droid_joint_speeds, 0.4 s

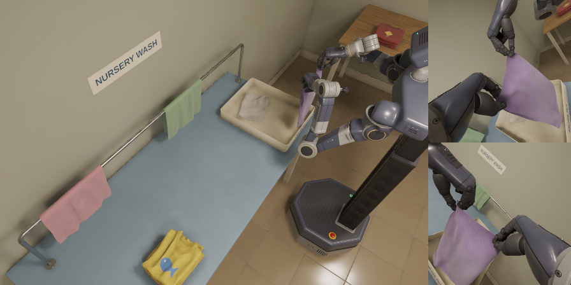R joints 32 81 -48 128 56 -103 52, 419 -70 1235, 29 12 -95, 88 36 31, 0, tips 15 43 125, 24 48 125, 7 52 126, -10 43 56, -22 41 51. L joints 20 50 -18 125 -124 107 173, 424 82 1204, 32 -19 -93, -54 77 -34, 0, tips 16 -37 125, 26 -52 126, 7 -51 126, -10 -43 56, -22 -42 51. Torso joints 656. Base. Camera 175 1281 2218, 33 -52 -79, -82 -57 3

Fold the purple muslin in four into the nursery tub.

[0.03, -0.01, 0.02, 0.02, 0.02, 0.00, -0.01, 1.00, 0.000, 0.000, 0.000, 0.000, 0.000, 0.000, 0.000, 0.000, 0.000, 0.000, 0.000, 0.000, 0.000, 0.000, 0.000, -0.02, 0.01, -0.01, 0.01, -0.02, 0.01, 0.03, 1.00, 0.000, 0.000, 0.000, 0.000, 0.000, 0.000, 0.000, 0.000, 0.000, 0.000, 0.000, 0.000, 0.000, 0.000, 0.000, 0.000, 0.001, 0.002, 0.000]
